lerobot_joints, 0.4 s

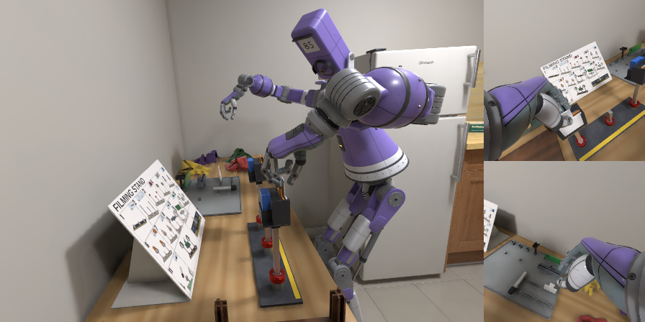R joints 127 71 -84 103 89 -70 38, 528 -292 1161, 0 25 -97, 100 0 -1, 12, tips 15 34 124, 23 61 126, 6 60 125, -10 41 66. L joints 95 92 -63 64 123 -73 -35, 418 581 1093, 3 -27 -96, -99 16 -7, 13, tips 15 -33 125, 24 -60 126, 6 -62 125, -10 -42 61. Torso joints 456. Base. Camera 527 1127 1283, -3 -97 -25, -100 5 -6
{"right_j1.pos": 127.2, "right_j2.pos": 71.5, "right_j3.pos": -84.3, "right_j4.pos": 102.7, "right_j5.pos": 89.2, "right_j6.pos": -69.6, "right_j7.pos": 38.3, "right_grip.pos": 12, "right_thumb_x.pos": 15.1, "right_thumb_y.pos": 33.8, "right_thumb_z.pos": 124.3, "right_index_x.pos": 23.5, "right_index_y.pos": 60.6, "right_index_z.pos": 125.6, "right_middle_x.pos": 6.0, "right_middle_y.pos": 60.4, "right_middle_z.pos": 125.3, "right_ring_x.pos": -10.1, "right_ring_y.pos": 40.5, "right_ring_z.pos": 66.1, "left_j1.pos": 95.2, "left_j2.pos": 92.3, "left_j3.pos": -63.4, "left_j4.pos": 64.3, "left_j5.pos": 123.1, "left_j6.pos": -73.2, "left_j7.pos": -35.3, "left_grip.pos": 14, "left_thumb_x.pos": 15.2, "left_thumb_y.pos": -33.1, "left_thumb_z.pos": 125.0, "left_index_x.pos": 23.8, "left_index_y.pos": -60.5, "left_index_z.pos": 125.6, "left_middle_x.pos": 5.9, "left_middle_y.pos": -61.7, "left_middle_z.pos": 125.2, "left_ring_x.pos": -10.0, "left_ring_y.pos": -41.9, "left_ring_z.pos": 61.2, "t1.pos": 455.5, "forward.pos": 0.0, "left.pos": 0.0, "turn_left.pos": 0.0}

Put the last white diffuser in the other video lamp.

{"right_j1.pos": 127.2, "right_j2.pos": 71.4, "right_j3.pos": -84.3, "right_j4.pos": 102.6, "right_j5.pos": 89.3, "right_j6.pos": -69.5, "right_j7.pos": 38.3, "right_grip.pos": 12, "right_thumb_x.pos": 15.1, "right_thumb_y.pos": 33.9, "right_thumb_z.pos": 124.3, "right_index_x.pos": 23.5, "right_index_y.pos": 60.9, "right_index_z.pos": 125.6, "right_middle_x.pos": 6.0, "right_middle_y.pos": 60.3, "right_middle_z.pos": 125.3, "right_ring_x.pos": -10.1, "right_ring_y.pos": 40.5, "right_ring_z.pos": 65.4, "left_j1.pos": 97.9, "left_j2.pos": 89.2, "left_j3.pos": -59.3, "left_j4.pos": 63.5, "left_j5.pos": 117.9, "left_j6.pos": -78.1, "left_j7.pos": -32.5, "left_grip.pos": 13, "left_thumb_x.pos": 15.2, "left_thumb_y.pos": -32.9, "left_thumb_z.pos": 124.0, "left_index_x.pos": 23.8, "left_index_y.pos": -61.0, "left_index_z.pos": 125.7, "left_middle_x.pos": 5.9, "left_middle_y.pos": -60.8, "left_middle_z.pos": 125.2, "left_ring_x.pos": -10.0, "left_ring_y.pos": -40.1, "left_ring_z.pos": 66.1, "t1.pos": 455.5, "forward.pos": 0.0, "left.pos": 0.1, "turn_left.pos": 0.0}
